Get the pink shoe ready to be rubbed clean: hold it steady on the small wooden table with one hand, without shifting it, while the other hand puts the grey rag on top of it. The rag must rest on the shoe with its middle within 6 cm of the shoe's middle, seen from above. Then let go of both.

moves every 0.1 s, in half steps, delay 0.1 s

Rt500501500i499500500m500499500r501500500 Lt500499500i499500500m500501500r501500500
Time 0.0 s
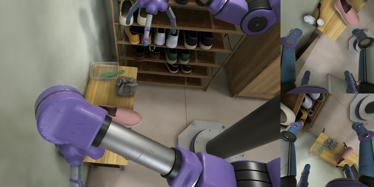C561 R522645420500600500476500403195t500390679i609500679m500609679r391500679 L473645281500600500523500597195t500610679i610500679m500390679r390500679

R496504502502496499500t500512500i488500500m500488500r512500500 L503504501501498502500t500488500i488500500m500512500r512500500
R489512501504492500500 L506508504500496504500i488500500m500512500r512500500
R477524502509484500500t500510500i489500500m500489500r511500500 L513516509500490509500t500489500i489500500m500511500r511500500
R462534505513476500500t500506499i490500499m500490499r510500499 L520526515502486513500t500494500i489500500m500511500r511500500
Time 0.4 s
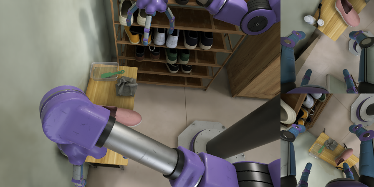C561 R519648421500600503483503402175t500402679i597500679m500597679r403500679 L474647282497600500520501598176t500598679i598500679m500402679r402500679

R449544505516468501500t500505500i489500500m500489500r511500500 L527534520504480518500t500495500i489500500m500511500r511500500
R438552505521460503500t500505500i489500500m500489500r511500500 L533538526508476521500t500495500i489500500m500511500r511500500
R435554509526458508500t500507500i488500500m500488500r512500500 L538542528511474523500t500494500i489500500m500511500r511500500
R435552512528458511500t500508500i489500500m500489500r511500500 L539544526513474527500t500493500i489500500m500511500r511500500
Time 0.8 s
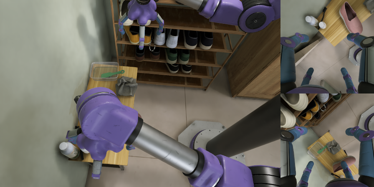C561 R507659423497598517510517402155t500409679i584500679m500584679r416500679 L480655287482598503503498600156t500591679i585500679m500415679r415500679

R438552514528460513500t500509500i489500500m500489500r511500500 L541544525516474528500t500492500i489500500m500511500r511500500
R441552515529460515500t500509500i488500500m500488500r512500500 L541544525517474527500t500491500i488500500m500512500r511500500
R444550518529460515500t500509500i488500500m500488500r512500500 L541546525519474526500t500491500i489500500m500511500r510500500
R447548519532462516500t500509500i488500500m500488500r512500500 L543546524520472528500t500491500i495500500m500505500r505500500
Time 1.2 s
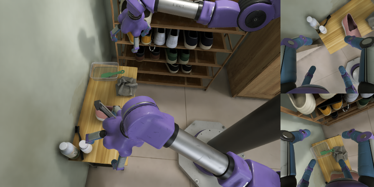C561 R495668426484594532533535412133t500419679i572500679m500572679r428500679 L487663292464593507486487598135t500581679i573500679m500427679r427500679

R452546516532462516500t500509500i488500500m500488500r512500500 L541544525522472527500t500491500i496500500m500504500r504500500
R459546511530462517500t500509500i488500500m500488500r512500500 L541544525524474526500t500491500
R464544508530462517500t500511500i488500500m500488500r512500500 L540544523524474526500t500498499i492500499m500508499r508500499
R469542504531462518500t500512500i488500500m500488500r512500500 L540544523524474526500t500487498i477500496m500523496r524500496
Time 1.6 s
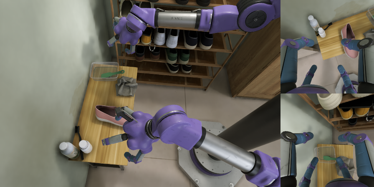C561 R484678430465583544550556434108t500431679i558500679m500558679r442500679 L495672298445583512471468590118t500570679i568500679m500432679r432500679

R472536498531462518500t500512500i487500500m500487500r513500500 L538542524525474524500t500494499i493500499m500507499r508500499
R480534494530462517500t500512500i487500500m500487500r513500500 L538542524525474524500t500499501i507500501m500493501r493500501
R485528492530460517500t500512500i489500500m500489500r511500500 L540544523526478521500t500504501
R492524488529460515500t500512500i494500500m500494500r506500500 L540544523526480521500r490500501
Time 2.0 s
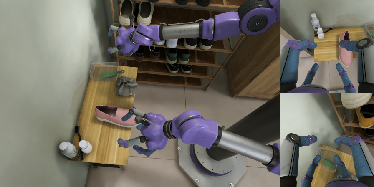C561 R478685430443567548557574464078t500446679i543500679m500543679r457500679 L503681303429570513461447575107t500566679i561500678m500439678r439500678

R496520482529460515500t500512500i496500500m500496500r504500500 L537542522525484519500
R501518479527458514500t500501499i497500499m500497499r503500499 L535540523526488516500
R508516474526458512500t500508497i485500494m500485494r515500494 L535540521526492512500
R513512472527458509500t500505500i499500500m500499500r501500500 L532538520525496510500
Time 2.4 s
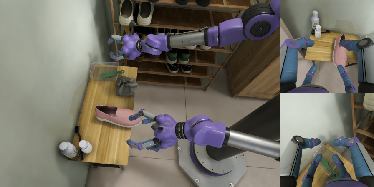C561 R477688425425552540556583498062t500456679i537500679m500537679r463500679 L510689308420557516461429559114t500567679i567500679m500433679r433500679

R518512469523460507500t500512497i487500495m500487495r513500495 L527532518521498507500
R520512473517466503500t500519492i477500488m500477488r523500488 L521528516518500505500
R519510475514472502500t500499501i506500502m500506502r494500502 L515524513515502504500
R516508477512474501500 L512522512512502503500
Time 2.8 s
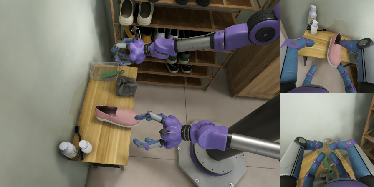C561 R480691418414544526550583525026t500473673i518500671m500518671r482500671 L515695312417550523464419547115t500567679i567500679m500433679r433500679

R516510479508478498500 L511520510511502499500
R515512480507480497500 L510518511508504498500
R516514477506482495500 L509518509508504498500
R515512480505482493500 L507516510509502500500
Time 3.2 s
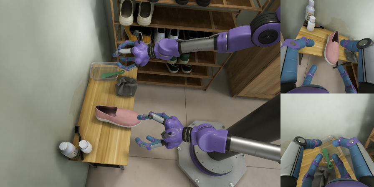C561 R483693413411543515546580538055t500462679i537500679m500537679r463500679 L518699314417548529466416541115t500567679i567500679m500433679r433500679

R518514478505482493500 L507518510508502498500
R522524467504478489500 L507526514510504497500
R527534458504472485500 L509532518513506496500
R530542452503470479500 L509536522516508492500
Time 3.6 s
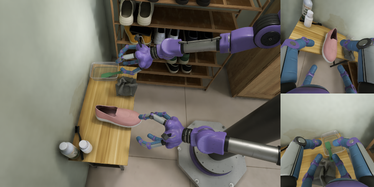C561 R487698406413549504544575548055t500462679i537500679m500537679r463500679 L519703317418547534465413536115t500567679i567500679m500433679r433500679

R535548448501472475500 L509542527517508490500
R535550448498474472500 L507544528515510486500
R534546455496478473500 L505540524513508485500
R528536466497484475500 L505536520509506487500
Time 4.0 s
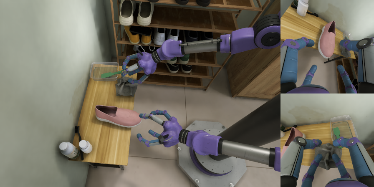C561 R496710394426566486547566559055t500462679i537500679m500537679r463500679 L521712324425548545460412527115t500567679i567500679m500433679r433500679

R522526476498490481500 L504526513506504490500
R512514488499496489500 L502516508
hold
R499502498
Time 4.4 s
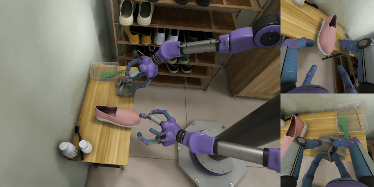C561 R499714391433572483551562560055t500462679i537500679m500537679r463500679 L521716326428550547457413525115t500567679i567500679m500433679r433500679

hold
hold
R500498500
hold
R499504498 L496504502
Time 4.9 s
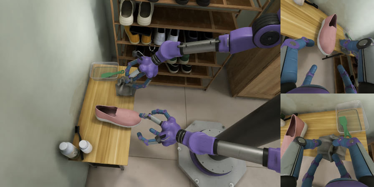C561 R499714391433572483551562560055t500462679i537500679m500537679r463500679 L521716326428550547457413525115t500567679i567500679m500433679r433500679

R495510498503500501500 L492510506
R490518498507502501500 L482518513
R489524496510504502500 L475524517
R491526495512504501500 L470528521
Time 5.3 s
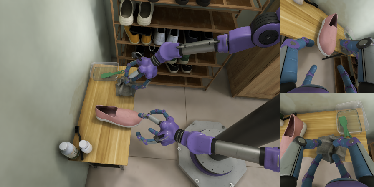C561 R498716390433572485551561561055t500462679i537500679m500537679r463500679 L519718327428550548457413525115t500567679i567500679m500433679r433500679

R492524497512504501500 L470530521502500499500
R495522498511504499500 L469528519
R497518499510504497500 L472524516500500500500
R497516499509504496500 L475516512
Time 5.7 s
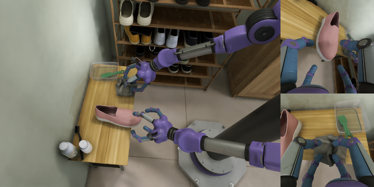C561 R497721390432573492552556565055t500462679i537500679m500537679r463500679 L513724332428549548457413524115t500567679i567500679m500433679r433500679

R499516498509504496500 L479512508
R500512500507504497500 L480510505
R503510501505502497500 L484508503
R500506500505502497500 L487506502
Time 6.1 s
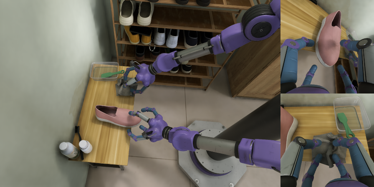C561 R496725390433575499555551566055t500462679i537500679m500537679r463500679 L508727334428549548457413524115t500567679i567500679m500433679r433500679

R502504499 L492504502
R502502499502500499500
hold
hold
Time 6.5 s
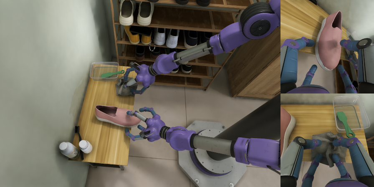C561 R497725390434575501556548567055t500462679i537500679m500537679r463500679 L506728334428549548457413524115t500567679i567500679m500433679r433500679

hold
R500502500t500505500i495500500m500495500r505500500 Lt500489500i489500500m500511500r511500500
R502504499 Lt500488500i488500500m500512500r512500500
R504504500i495500500m500495500r505500500 Lt500488500i488500500m500512500r512500500
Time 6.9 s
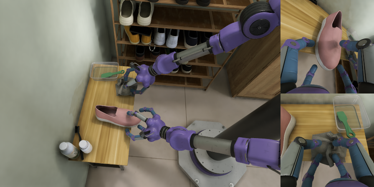C561 R497726390434575501556548567051t500464679i536500679m500535679r465500679 L506728334428550548457413524105t500562679i563500679m500437679r437500679

Rt500505500i495500500m500495500r505500500 Lt500493500i493500500m500507500r507500500
R504504500i495500500m500495500r505500500 Lt500491498i487500497m500513497r513500497
R503504501t500505500i495500500m500495500r505500500 Lt500496500i495500500m500505500r505500500
R504504500t500505500i495500500m500495500r505500500 Lt500497499i495500499m500505499r505500499
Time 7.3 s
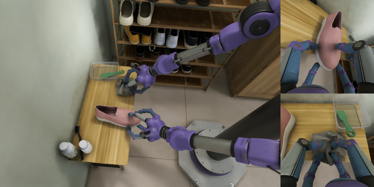C561 R498726390434575501556548567040t500470679i530500679m500529679r471499679 L506728334428550548457413524081t500551678i550500678m500451678r449500678

Rt500505500i495500500m500495500r505501500 Lt500496499i495500499m500503499r505500499
R504504500499500498500t500505500i494500500m500495500r505501500 Lt500494498i493500498m500506498r508500498
Rt500505500i494500500m500494500r505501500 Lt500495499
R504504500t500505500i494500500m500494500r505500500 Lm500503500
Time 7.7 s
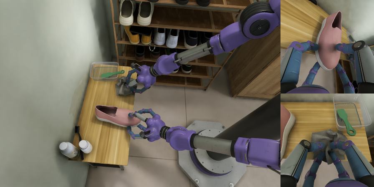C561 R498727390435576501557548567028t500476679i524500679m500524679r477500679 L506727334428549548457413524074t500549678i549500678m500455677r451500678

R504504498502500499500t500505500i494500500m500494500r505500500 Li495500499
R504504500t500505500i494500500m500494500r505500500
Rt500505500i494500499m500494499r505501500 Lr505501499
R504504500t500505500i493500499m500493499r505501500
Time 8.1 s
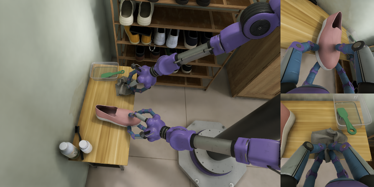C561 R499728390435576502557547567016t500482679i517500680m501518680r482499679 L506727334427549548457413524072t500548678i548500678m500457677r452500678

Rt500505500i494500499m499493499r506501500
R504504500t500505500i494500500r506501500
R504504500499500498500t500506499i494500499m499493498r507502499 Lr504500499
Rt500507499i493499499m498492499r508502499
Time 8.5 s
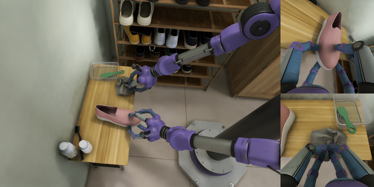C561 R500728390435576501557547568008t500486680i513501680m502514680r486497680 L506727334427549548457413524071t500548678i547500678m500457677r452500678

Rt500508499i495499499m498491499r504503499
Rt500503498i496499498m498489500r503503498
Rt500512494i484499492m498485492r516503492
Rt500525484i466499477m498467476r534503478
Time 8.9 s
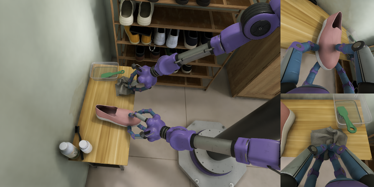C561 R500728390435576501557547567005t500486682i513500682m503511683r487497681 L506727334427549548457413524071t500548678i547500678m500457677r452500678

Rt500536475i452500462m497454459r548503462
R500498500498500501500t500537472i449499456m497450454r550503457
R498494501495498503500m497450455
R497482504488496503500i450499457
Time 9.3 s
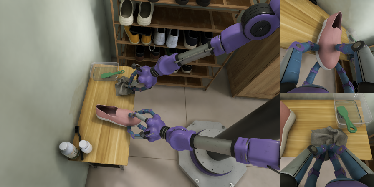C561 R500728390435576500557548567002t500489681i512501681m503511682r489498680 L506727334428549548457413524071t500548678i547500678m500457677r452500678

R495468503483494506500
R496454500479492508500
R497442495477490507500
R497434484475490503500
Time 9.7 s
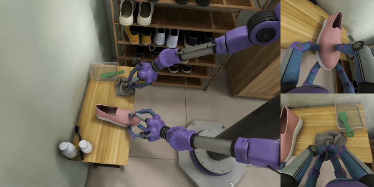C561 R499721389433573488552558563002t500489680i511501681m503511682r489498680 L506727334428549548457413524071t500548678i547500678m500457677r452500678

R491430473473490500500
R485428465471488496500
R484424463469486495500
R486422462471486494500
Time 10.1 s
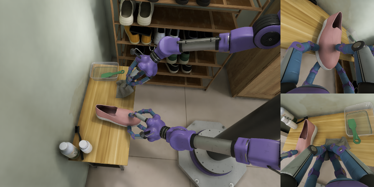C561 R497703382436569466548570553002t500489680i511500681m503511682r489498681 L506727334428549548457413524071t500548678i547500678m500457677r452500678

R490424465472488493500
R492438470478490495500
R496458482485494496500
R497478490492496497500
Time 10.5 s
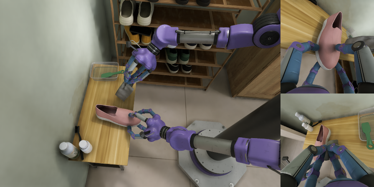C561 R496691376440565453547576545002t500489680i511500681m503511682r489498681 L506727334428549548457413524071t500548678i547500678m500457677r452500678

R498492496
hold
R500500500
hold
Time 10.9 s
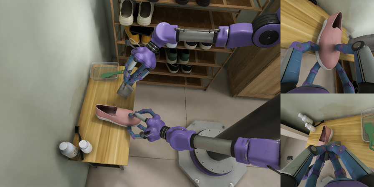C561 R496689375442565451547576544002t500489680i511500681m503511682r489498681 L506727334427549548457413524071t500548678i547500678m500457677r452500678

hold
hold
hold
hold
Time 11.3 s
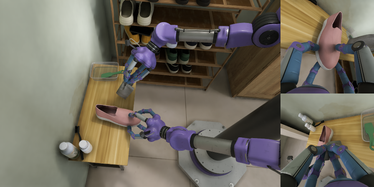C561 R496689375442565451547576544002t500489680i511500681m503511682r489498681 L506727334427549548457413524071t500548678i547500678m500457677r452500678

hold
hold
hold
hold
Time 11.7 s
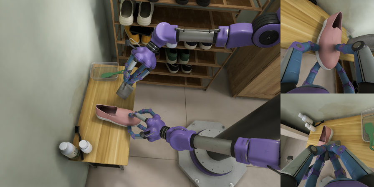C561 R496689375442565451547576544002t500489680i511500681m503511682r489498681 L506727334427549548457413524071t500548678i547500678m500457677r452500678

hold
hold
hold
hold
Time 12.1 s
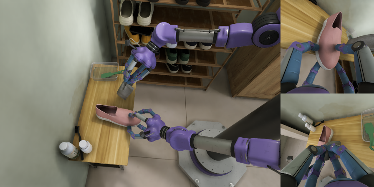C561 R496689375442565451547576544002t500489680i511500681m503511682r489498681 L506727334427549548457413524071t500548678i547500678m500457677r452500678

hold
hold
hold
hold
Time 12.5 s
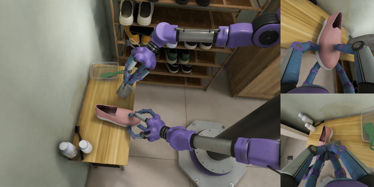C561 R496689375442565451547576544002t500489680i511500681m503511682r489498681 L506727334427549548457413524071t500548678i547500678m500457677r452500678

hold
hold
hold
hold
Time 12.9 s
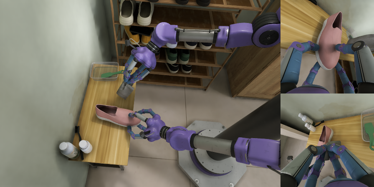C561 R496689375442565451547576544002t500489680i511500681m503511682r489498681 L506727334427549548457413524071t500548678i547500678m500457677r452500678

Li496500499r504501499
hold
hold
hold
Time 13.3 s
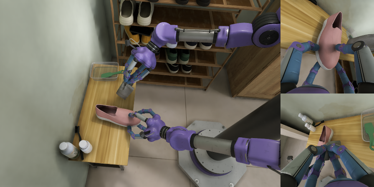C561 R496689375442565451547576544002t500489680i511500681m503511682r489498681 L506727334428549548457413524071t500548678i547500678m500457677r452500678

hold
hold
hold
hold
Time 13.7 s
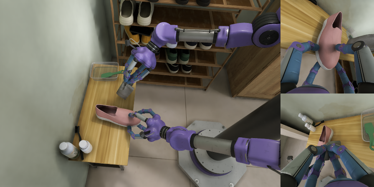C561 R496689375442565451547576544002t500489680i511500681m503511682r489498681 L506727334428549548457413524071t500548678i547500678m500457677r452501678

hold
hold
hold
hold
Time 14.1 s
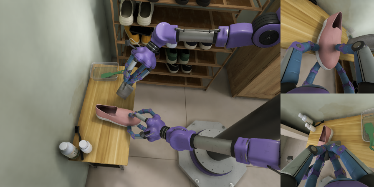C561 R496689375442565451547576544002t500489680i511500681m503511682r489498681 L506727334428549548457413524071t500548678i547500678m500457677r452501678

hold
R499498498497500499500
R497494493497498499500
R492486484495494498500
